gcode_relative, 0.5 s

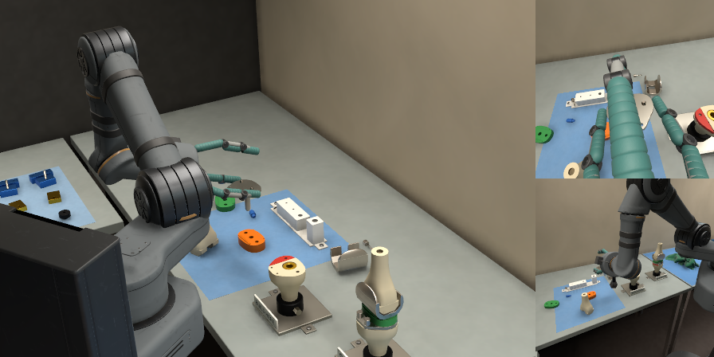R 596 109 226, 78 -51 -36, -28 -80 54, 88. Base. Camera -777 -787 1081, 75 46 -47, 50 -86 -5

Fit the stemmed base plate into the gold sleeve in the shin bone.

G91 G1 X-1.2 Y-0.5 Z-8.6 A1.5 B-4.2 C-1.2 S79.0
